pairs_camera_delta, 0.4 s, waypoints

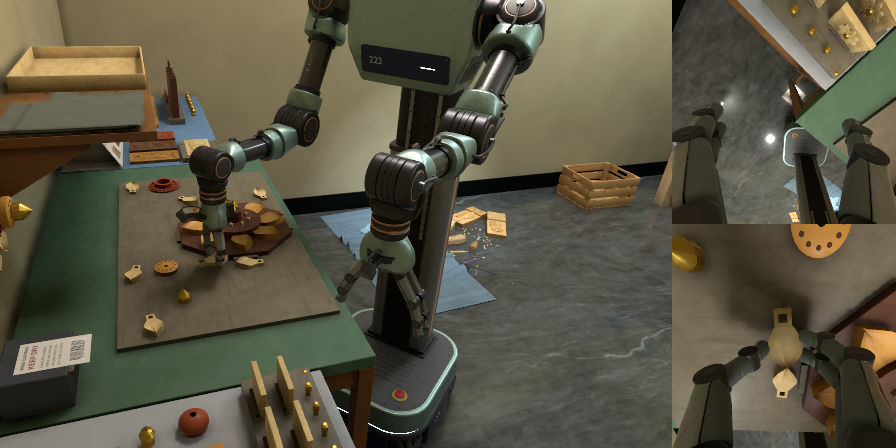R -284 77 1252, -5 89 46, -42 -44 79, 30, tips 0 -24 145, 12 24 146, -12 23 146. L 74 143 873, -5 88 47, -85 -28 44, 126, tips 0 75 145, 12 -74 147, -12 -74 147. Base. Camera 720, 5 -88 -47

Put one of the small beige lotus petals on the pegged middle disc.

R: position x=+45 y=-59 z=+50 rotation rx=+0.6 ry=-4.9 rz=-2.5 grip=-15 thumb thumb_x=+0 thumb_y=+12 thumb_z=-3 index index_x=+0 index_y=-10 index_z=-3 middle middle_x=+0 middle_y=-8 middle_z=-2 | L: position x=+0 y=+0 z=+0 rotation rx=-0.1 ry=+0.0 rz=+0.0 | base forward=+0 left=+0 turn_left=+0.0
